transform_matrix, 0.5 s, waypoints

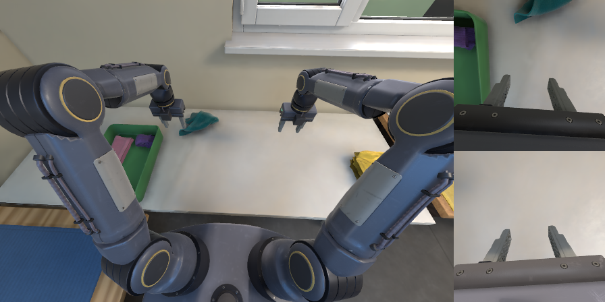R 524 -220 212, 9 0 -100, 0 -100 0, 60. L 524 239 212, 9 0 -100, 0 -100 0, 60. Base. Head 3 55. Camera 45 3 728, 57 3 -82, 5 -100 0
right matrix: 0.996 0.003 0.087 0.524 0.003 -1.000 0.002 -0.220 0.087 -0.001 -0.996 0.212; gripper: 0.060
left matrix: 0.996 0.004 0.085 0.524 0.004 -1.000 -0.002 0.239 0.085 0.003 -0.996 0.212; gripper: 0.060
base: 0.000 0.000 0.000
head: 0.051 0.960

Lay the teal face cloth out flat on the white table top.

right matrix: 0.996 0.003 0.086 0.524 0.003 -1.000 0.000 -0.220 0.086 0.000 -0.996 0.212
left matrix: 0.826 -0.556 0.088 0.608 -0.553 -0.831 -0.058 0.276 0.105 -0.001 -0.994 0.133
base: 0.000 0.000 0.001
